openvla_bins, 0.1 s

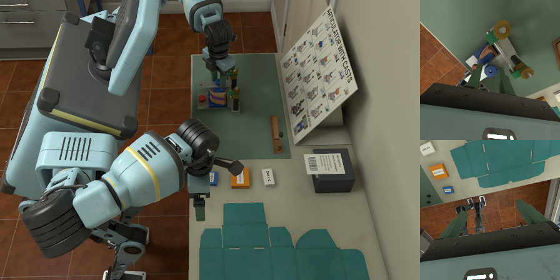R -23 131 1088, 1 63 78, 2 78 -63, 110. L 30 -206 1580, 2 62 78, 67 58 -47, 33. Base. Camera 1206, -1 -63 -78

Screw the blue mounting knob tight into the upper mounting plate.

128 128 128 128 128 128 255 128 128 128 127 102 93 77 128 128 128
